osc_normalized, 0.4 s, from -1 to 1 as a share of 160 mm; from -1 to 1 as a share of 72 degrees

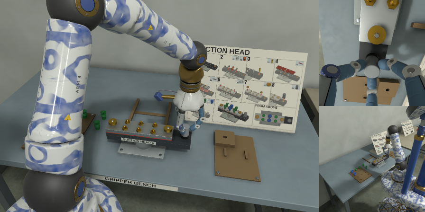R 368 -291 962, 0 0 -100, 84 -54 0, 24, tips 0 -20 147, 18 11 147, -17 10 147. Base. Camera -243 -196 1494, 81 -1 -59, 0 -100 1

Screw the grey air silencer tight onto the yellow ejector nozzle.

[-0.002, 0.002, -0.002, 0.000, 0.000, -0.291, 0.91, 0.000, 0.091, -0.042, -0.094, -0.055, -0.059, 0.092, -0.059, -0.060, 0.000, 0.000, 0.000]
